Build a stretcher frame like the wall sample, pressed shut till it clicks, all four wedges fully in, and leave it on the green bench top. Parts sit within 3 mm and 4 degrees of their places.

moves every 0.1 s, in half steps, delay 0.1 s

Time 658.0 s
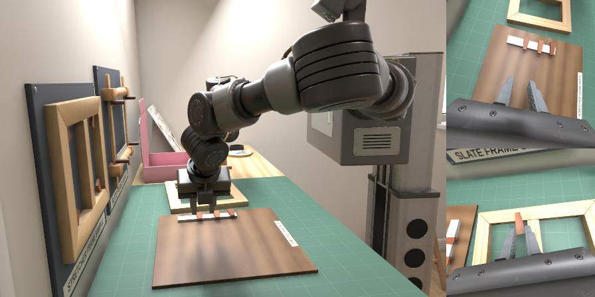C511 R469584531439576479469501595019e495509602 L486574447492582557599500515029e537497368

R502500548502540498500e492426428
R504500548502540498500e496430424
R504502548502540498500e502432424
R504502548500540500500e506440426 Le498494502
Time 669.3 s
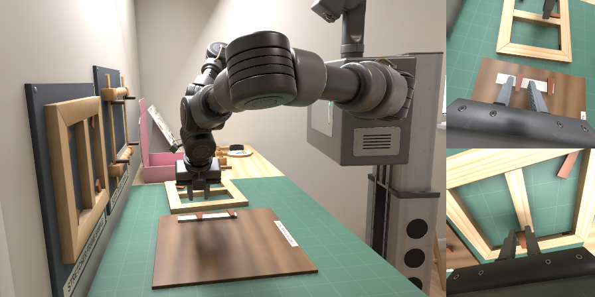C511 R484585538517598504475500597018e496480581 L481577479493582557599500512029e514496388

R492502540502462500500e501504526
R492502540500464500500e501506522
R492502540500464500500e501506522
R492502538500464500500e501508528 L500498500
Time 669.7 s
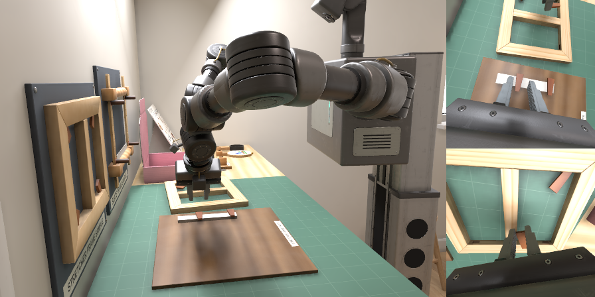C511 R483585547515598509449500586018e496481586 L481577479493582557599500512029e514496388

R494514534500468500500e499514522
R495526528502474502500e497516514
R499538518502484502500e493532514
R505544512500494500500e491546518
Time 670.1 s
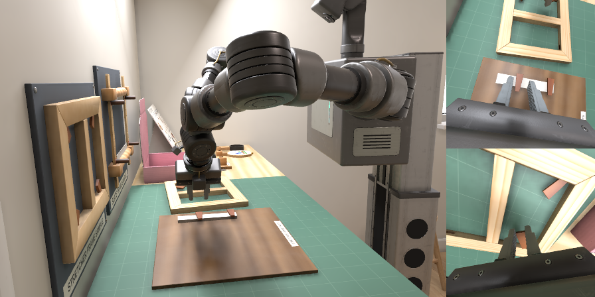C511 R481588554512599512430500571018e496484590 L481577479493582557599500512029e515496388

R513530515e497532524
R517510517500500500500
R513500511
hold
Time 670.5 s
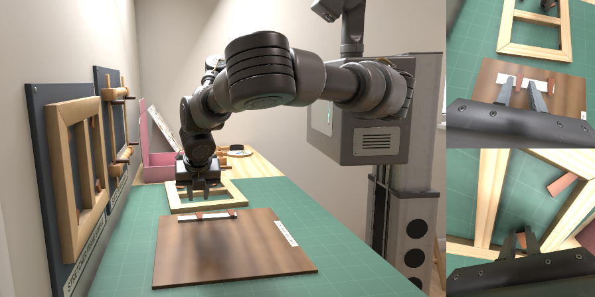C511 R483595557512598513428500569018e495490594 L481577479493582557599500512029e515496388

hold
hold
hold
hold
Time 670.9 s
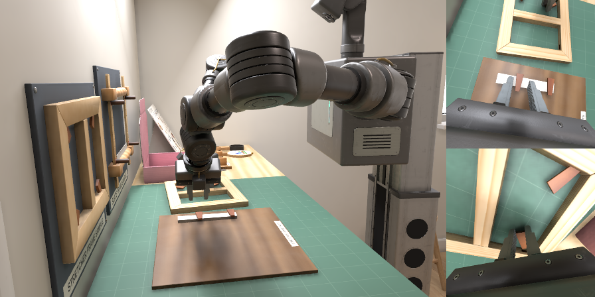C511 R484594558512598513428500569018e495490595 L481577479493582557599500512029e515496388

R506498506 L499514516
R510498510 L496528532500498500500
R511500513 L496540540
R511502513 L496542538500498502500
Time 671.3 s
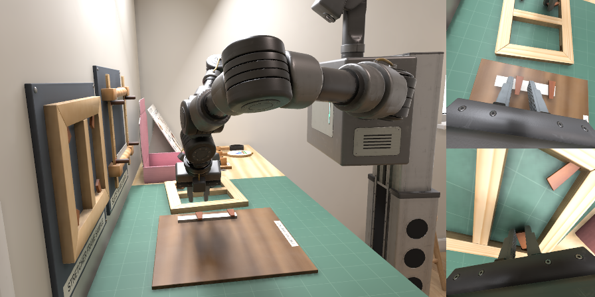C511 R485594559512599513428499569018e496490596 L481580482493582557599500513029e512498391

R512502511 L497540524500498502500
R514500509 L500534510
R512498509 L500526502
R510498508 L500516500
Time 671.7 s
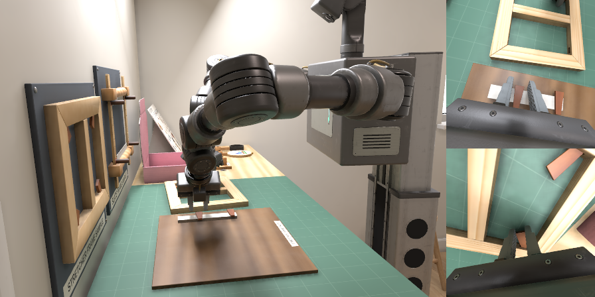C511 R487594561512599513428500569018e496490599 L480588488492582557599500514029e508505396

R506500506 L500508500
hold
hold
L500498500500500500471
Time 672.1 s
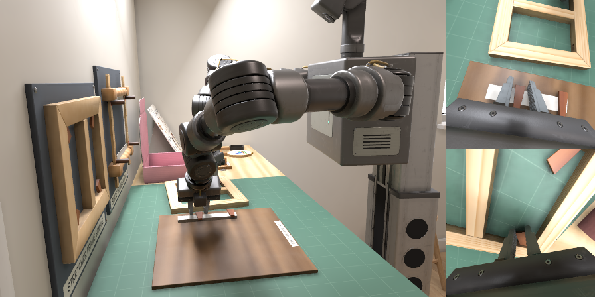C511 R489594562512599512428500569018e497490600 L480591488492582557599500514029e508506396

hold
hold
hold
hold
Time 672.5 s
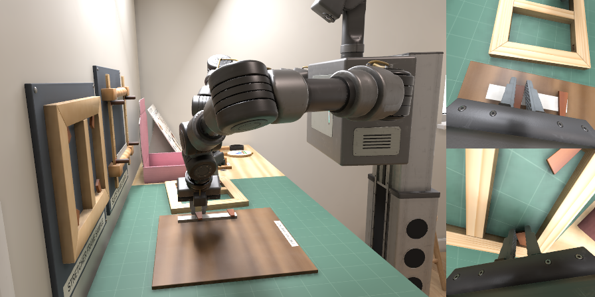C511 R489594562512599513428500569018e497490600 L480590488492582557599500514018e508506396

hold
R502500500500500500510 L502476502
R500496500 L502456506500504500500
R500474498 L501458522500516500500
R498452496500500500540 L500476540500528500500e478474541
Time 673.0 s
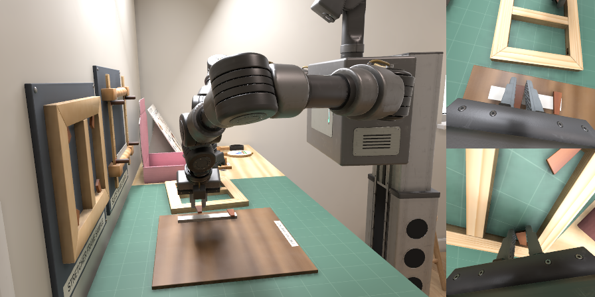C511 R489593562512599513428500569028e497490601 L480585489493582557599500511018e508503396

R496442498496492500540 L498490548500534500500
R498446500490480500540 L500498550500536500500
R502470502486474499540 L500502548500534500500
R504490504484470499533 L500502548500534500500
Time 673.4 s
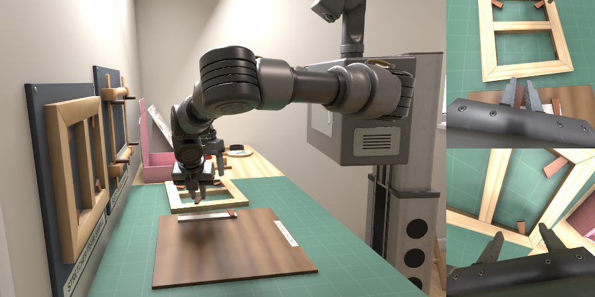C511 R488582561510599509422503562078e500482603 L480583499508582557599500486018e503500406

R506502506484468499500 L500502546500534500500
R506504506484468501500 L500502546500534500500
R508504506484468501500 L500502546500536500500
R508502506484468499500 L500500546500536500500
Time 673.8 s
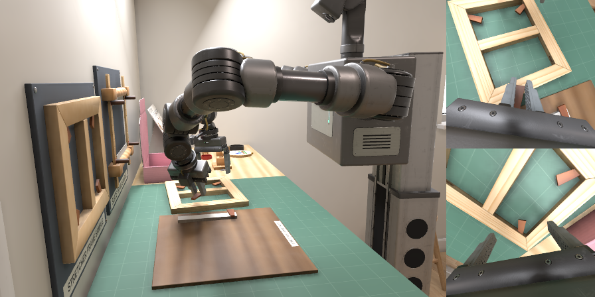C511 R489582563509600499409509541104e503482611 L480583509522582553592500461018e498499421

R508502506484466499500e514502533 L500500546500536500500
R508504504482466501500e516500533 L500502544500534500500
R508502504482468501500e516506533 L500504544500534502500
R508502504484468499500 L498506542500534502500
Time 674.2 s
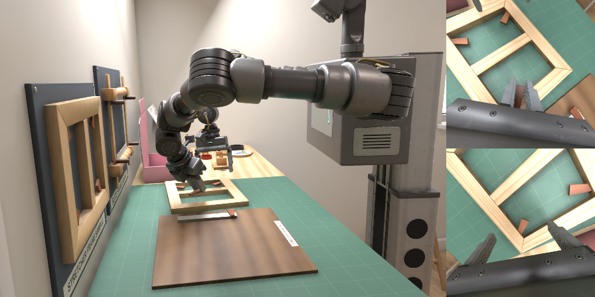C511 R491583564511599489402512516104e506483619 L480584518536582546579500438018e495498439

R508502504484468499500 L498518536500528500500
R508502506484468499500 L499532526500520500500
R510502506484468501500 L496542510500512500500
R510502504484468501500 L490540496
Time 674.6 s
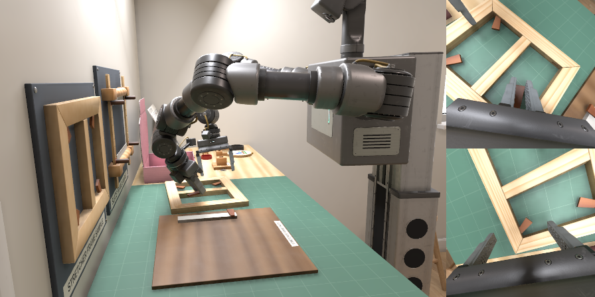C511 R493583565514597481401513490104e509485625 L479588525544582538565500424018e495500456

R510502504484468499500 L487524485
R508500504484468499500e511520525 L485508483
R510500504484468499500e511526527 L488500489
R510502506484468499500
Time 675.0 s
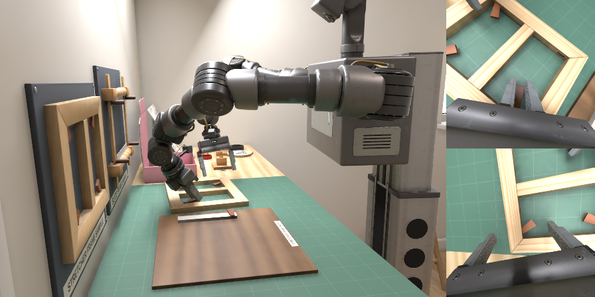C511 R495584566520594473407510466104e512488631 L476593523544582538565500424018e495504458

R510502508484468499500 L500500500
R510502506484468501500
R510502506484470501500 L500500498
R508500504486474499500
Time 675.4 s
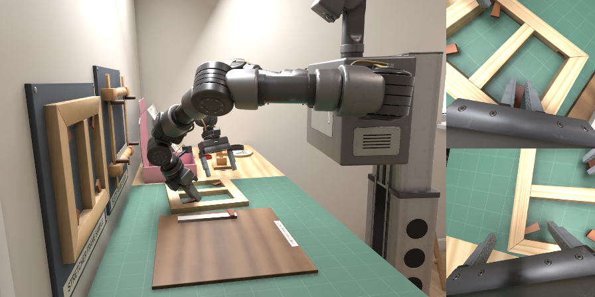C511 R497584568527591468418504443104e513491634 L476593523544582538565500424018e495504458

R506500504490480500500
R504502502494486500500
R504500502496492500500
R502500500
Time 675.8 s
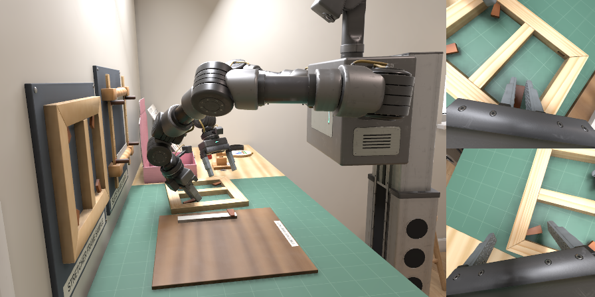C511 R498585569532588465426500432104e513492634 L476593523544582538565500424018e495504458

hold
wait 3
R500498498
hold
hold
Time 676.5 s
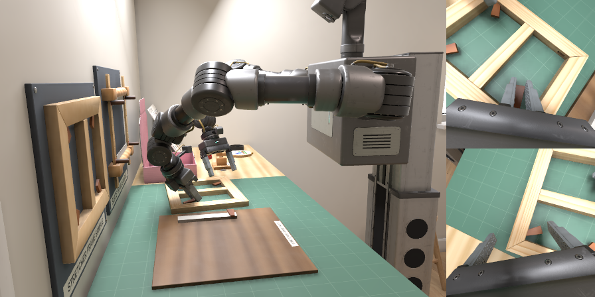C511 R498584569532588465427500432104e513492634 L476593523544582538565500424018e495504458

hold
L496500496
L492500490
L491500488
L488502489
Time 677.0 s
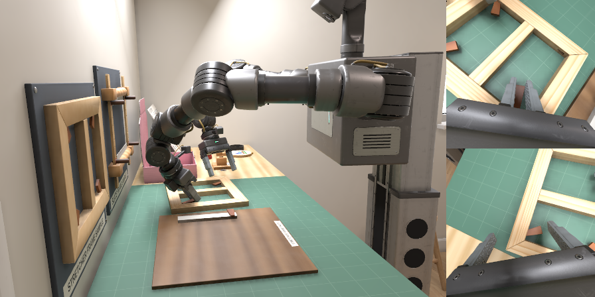C511 R498584569532588465427500432104e513492634 L475593521544582538565500424018e495504458

L488502489
L490500490
L490498490
L490498492
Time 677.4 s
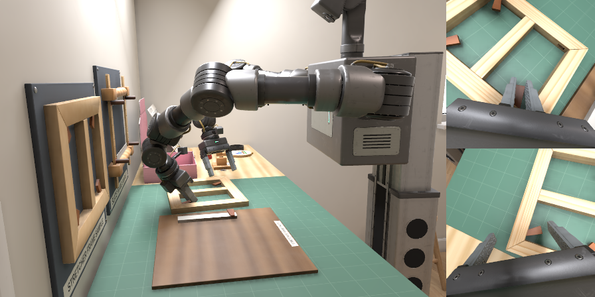C511 R498584569532588465427500432104e513492634 L473593519544582538565500424018e495504458

L494500494
hold
hold
L500500500500498500510
hold
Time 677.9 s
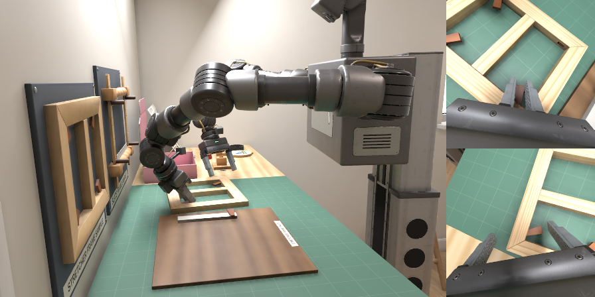C511 R498584569532588465427500432104e513492634 L472593518544582538565500424018e495505458

hold
hold
L500486498
L498464496
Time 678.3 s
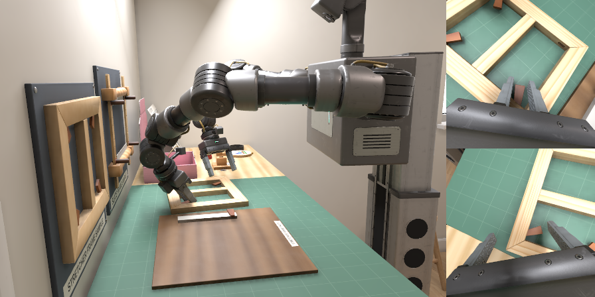C511 R498584569532588465427500432104e513492634 L471593518543582538566500424028e495505457

L500446490498496502500
L511438481496488502500
L523450471494478502500
L532474465494470502500
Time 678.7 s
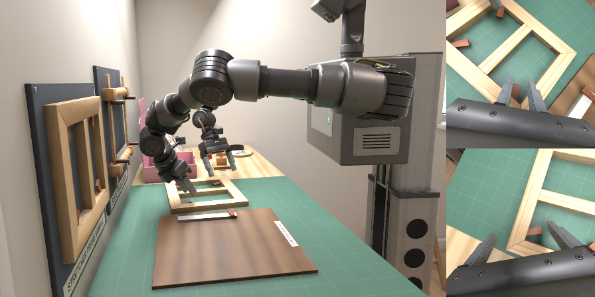C511 R498584569532588465427500432104e513492634 L472583516541583538569500427028e495496451

L538490464492466502500
L538496464492466502500
L538496464492466504500
L540496462492466504500
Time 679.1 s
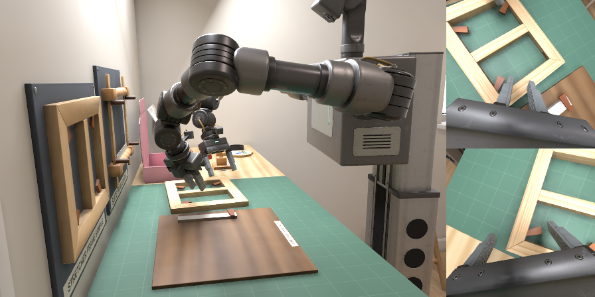C511 R498584568532588465427500432104e513492634 L480580508530586542584497446028e496492433

L540494464492468502500
L540496462492466502500
L538496462490466504500
L538496462490468504500
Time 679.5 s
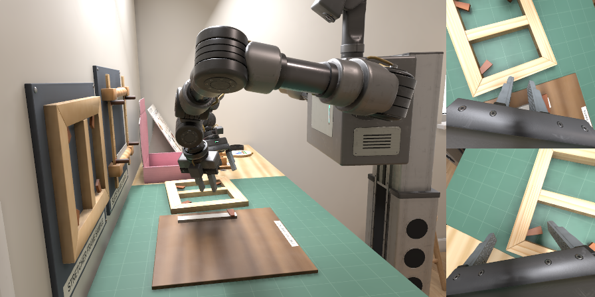C511 R498584569532588465427500432104e513492634 L488579500517589543595497469028e500490418

L540496462492468502500
L540496462492466502500
L536496464492468502500
L534496466492470502500
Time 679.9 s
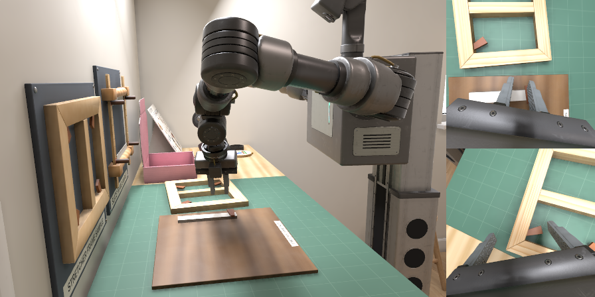C511 R498584569532588465427500432104e513492634 L497578492504592540600498494028e504488409

L529498471492474502500
L521498479494482502500
L513498487496490502500
L506500494498496500500
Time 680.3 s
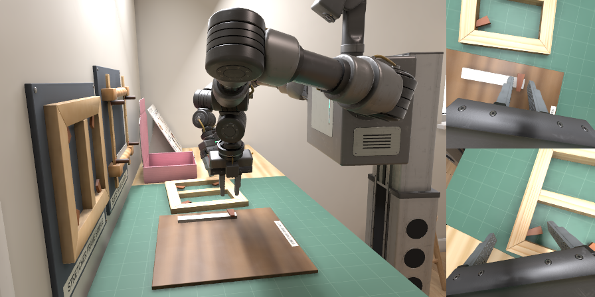C511 R498584569532588465427500432104e513492634 L503577486495594535599500513028e506485406

hold
hold
hold
L497516512
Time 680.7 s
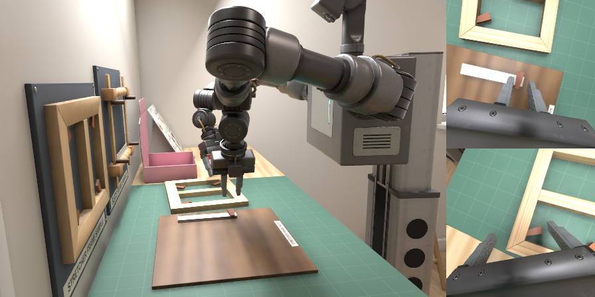C511 R498584569532588465427500432104e513492634 L503577485495594534599500515028e506484406

L495532524
L495540528e478528535
L495542526500502500500e480530531
L497540518e485532521
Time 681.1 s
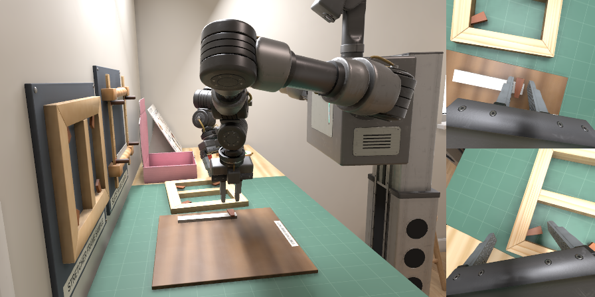C511 R498584569532588465427500432104e513492634 L502584490495594534599500515028e503489411

L500534508e490530510
L502522502e496520504
L500514500e498512502
L500508500
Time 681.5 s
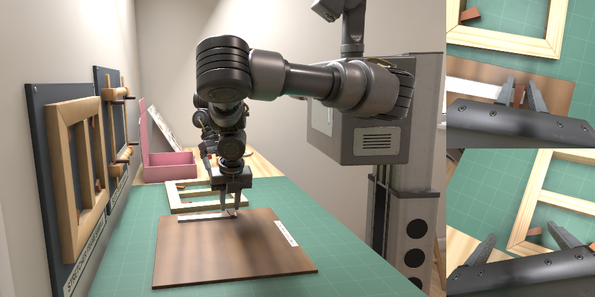C511 R498585568532588465427500432104e513492634 L502591492495594534599500514028e500495414

hold
hold
L500498500500500500471
hold
hold
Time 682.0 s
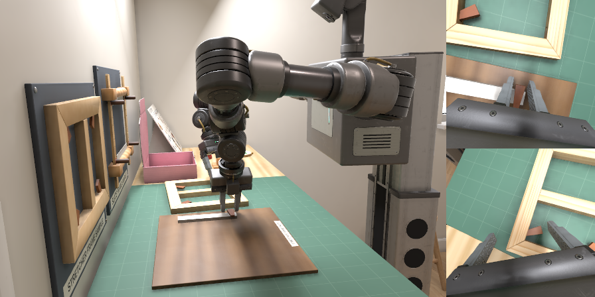C511 R498584569532588465427500432104e513492634 L502591492495594534599500514028e500495414

hold
hold
hold
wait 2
L500476502500498500500
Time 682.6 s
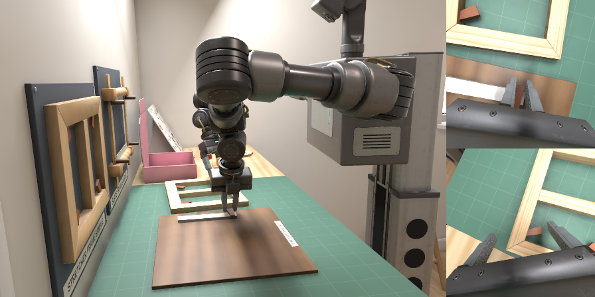C511 R498584569532588465427500432104e513492634 L502591492495594534599500514018e500495414

L498454508500494500500
L491458522500482500500
L486476535500470500500
L480492543500464500500
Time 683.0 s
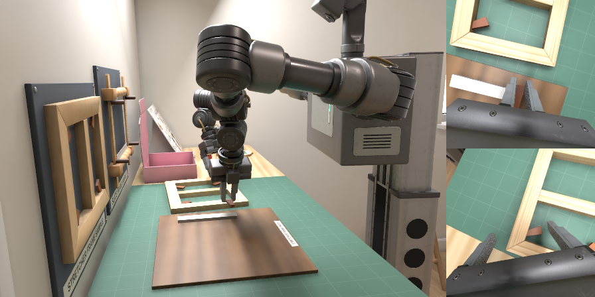C511 R498584568532588465427500432104e513492634 L501584495492594533597500523018e501490416

L478500543500462500500
L480502543500462500500e487492563
L482502543500462502500e489490568
L482502541500464502500e493490570
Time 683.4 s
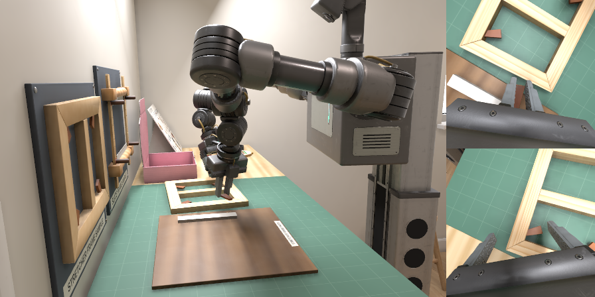C511 R498584569532588465427500432104e513492634 L496583504483594530587500549018e498488429

L480502543500462500500
L480500541500462500500
L482500541500464500500
L482502541500464500500
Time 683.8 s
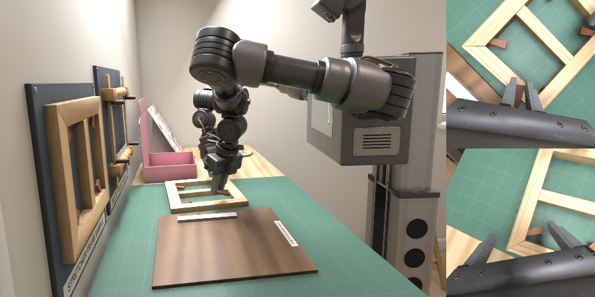C511 R498584569532588465427500432104e513492634 L492584513476594524570500572018e496487443

L482502541500462500500
L482502541500462500500
L482504541500464500500
L484516535500468502500
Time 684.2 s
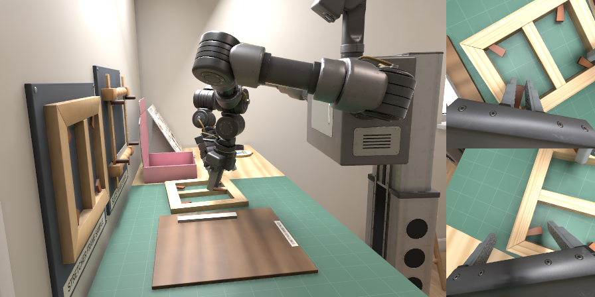C511 R498584569532588465427500432104e513492634 L488584522471594516548500588018e497487458

L489528527500474502500
L497538514500486500500
L508542502
R500500498 L518528493
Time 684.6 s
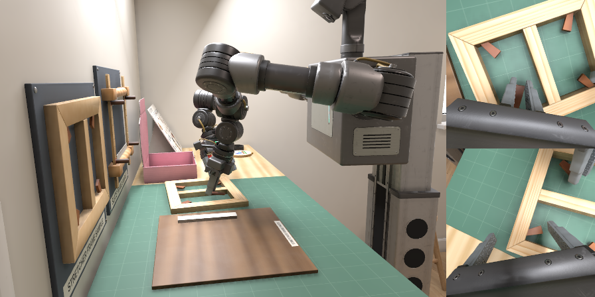C511 R498584569532588465427500432104e513492634 L486591527468594511533500594018e498493468

L524510491
L516500495
L506500498
L500500500500498500500
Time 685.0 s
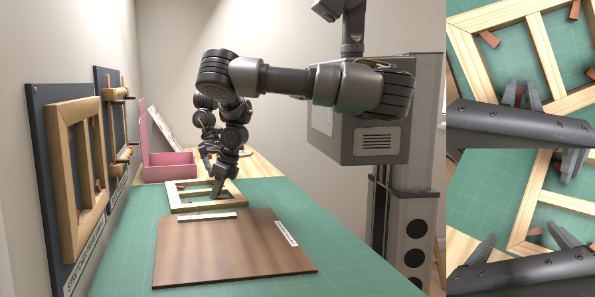C511 R498584568532588465427500432104e513492634 L490593526468594512534500594018e497495469

hold
hold
L508500498
L514500495500502500500
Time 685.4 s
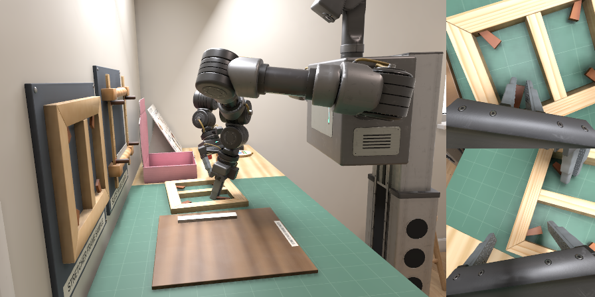C511 R498584568532588465427500432104e513492634 L490594526468594511533500595018e497495469

L516500495e502492502
L514500495
L516500495
L514500495
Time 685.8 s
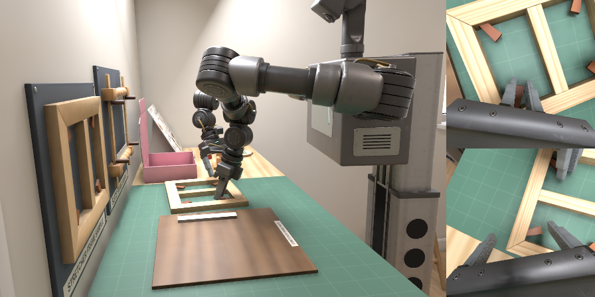C511 R498584568532588465427500432104e513492634 L493594525468594512534500594018e498494469

L514500497
L512500497
hold
L502500498
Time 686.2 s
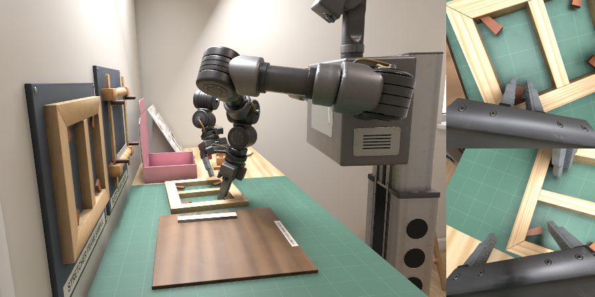C511 R498584568532588465427500432104e513492634 L496594524468594512533500594018e498494470

hold
hold
L502500498500500500510
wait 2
L500500500
hold
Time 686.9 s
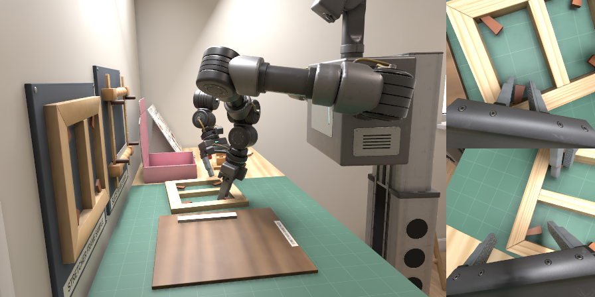C511 R498584568532588465427500432104e513492634 L496594524468594512533500594028e498494470

hold
L502486500
L504464498
L494448494500504502540
L475444487502512504540
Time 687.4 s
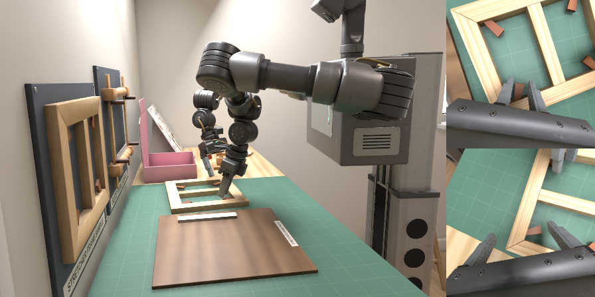C511 R498584569532588465427500432104e513492634 L497589524468594512534500594028e498492469

L449458478504522504540
L427484470506528506540
L411504468506532508540e487516405
L409510468506534508534e490524409
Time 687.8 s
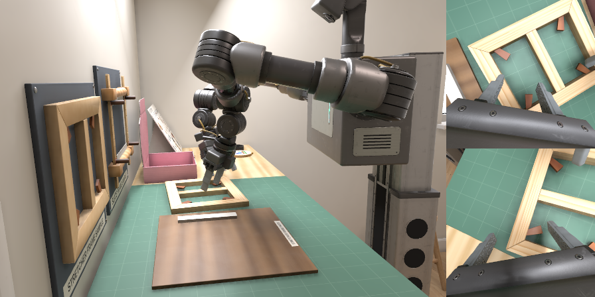C511 R498584568532588465427500432104e513492634 L484582519466592520549499587073e497487456

L417508470506532508500e496522418
L425506472506530508500
L437504477506526506500
L455504484504518504500
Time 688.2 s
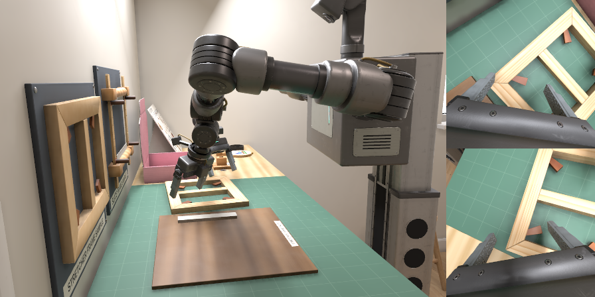C511 R498584568532588465427500432104e513492634 L467584512467589531568499573099e496491438

L472502491502510504500
hold
L498500500
hold
